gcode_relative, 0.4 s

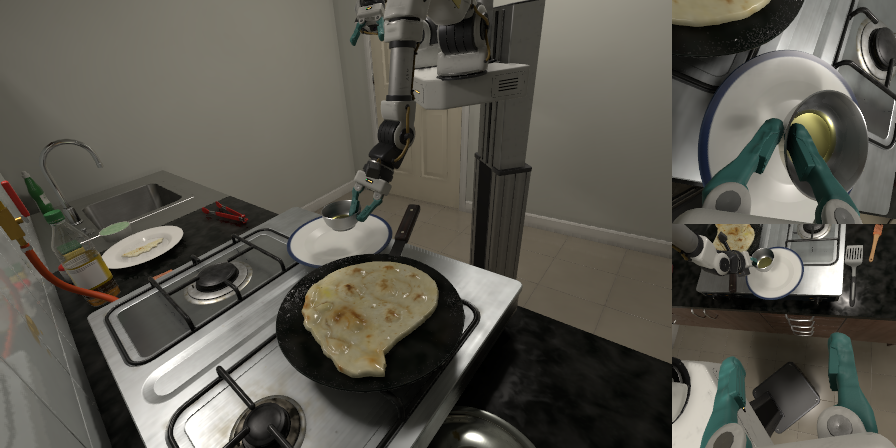R 293 60 536, 30 61 -73, 90 -44 0, 72. L 388 493 196, 55 33 -77, 76 -58 29, 3. Camera 390 1150 534, 7 -88 -47, -99 0 -15

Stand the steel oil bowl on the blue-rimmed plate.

T1 G91 G1 X-0.5 Y0.0 Z0.1
T2 G91 G1 X16.0 Y-11.5 Z-21.1 A-0.1 B0.2 C-1.8 S0.0
